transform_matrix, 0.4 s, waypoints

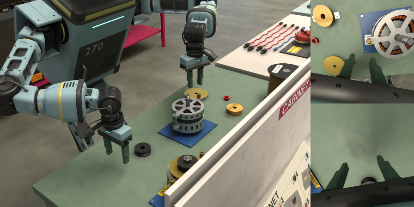R 496 -318 62, 0 0 -100, -100 -1 0, 68. L 509 105 152, 1 0 -100, -34 -94 0, 35. Base. Camera 1195 -890 784, -58 64 -51, 76 65 -5
right matrix: 0.009 -1.000 0.002 0.496 -1.000 -0.009 0.003 -0.318 -0.003 -0.002 -1.000 0.062; gripper: 0.068
left matrix: 0.940 -0.341 0.009 0.509 -0.341 -0.940 0.002 0.105 0.008 -0.005 -1.000 0.152; gripper: 0.035
base: 0.000 0.000 0.000

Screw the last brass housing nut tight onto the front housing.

right matrix: 0.009 -1.000 0.002 0.496 -1.000 -0.009 0.002 -0.318 -0.002 -0.002 -1.000 0.062
left matrix: 0.990 0.139 0.005 0.440 0.139 -0.990 0.004 0.145 0.006 -0.004 -1.000 0.108
